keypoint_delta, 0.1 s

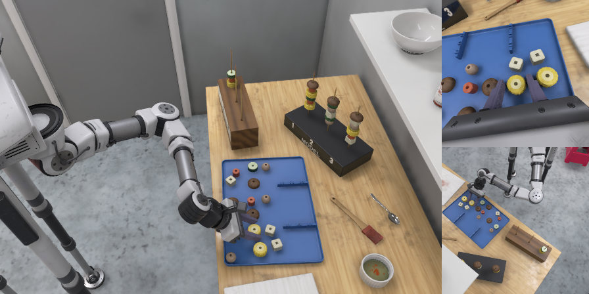R 43 1020 595, 70 70 11, 16 0 -99, 45. Base. Camera 1044, -4 74 67, 100 5 0

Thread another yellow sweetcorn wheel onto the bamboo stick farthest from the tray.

R501499500499501495497501505 B500500500
